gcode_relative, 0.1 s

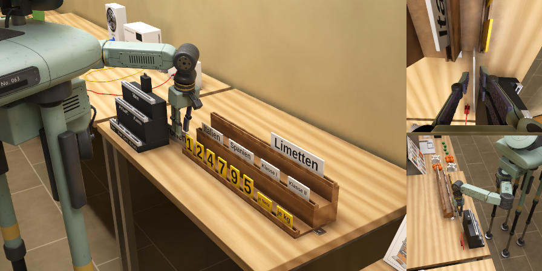R 664 -8 871, 7 20 -98, -94 34 0, 22. Base. Camera -468 -918 1523, 73 53 -43, 57 -82 -4

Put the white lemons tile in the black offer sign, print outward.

G91 G1 X0.5 Y1.3 Z-5.4
